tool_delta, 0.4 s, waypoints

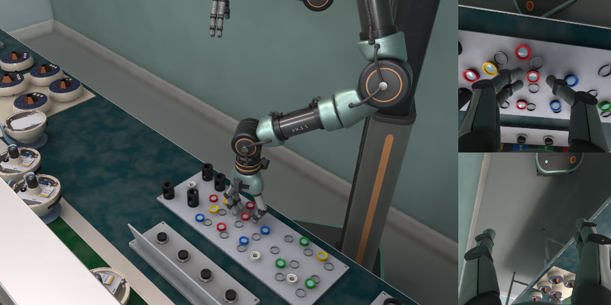R -20 627 1513, 0 100 0, -23 0 -97, 126, tips 0 -75 146, 12 74 147, -12 74 147. L 48 871 888, 0 100 0, 75 0 -66, 37, tips 0 27 145, 12 -26 147, -12 -26 147. Base. Camera 893, 0 61 79, 100 -1 0

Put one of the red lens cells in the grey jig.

R500500500500500500500 L501500507500500500501t500500500i500500500m500500500 B500500500
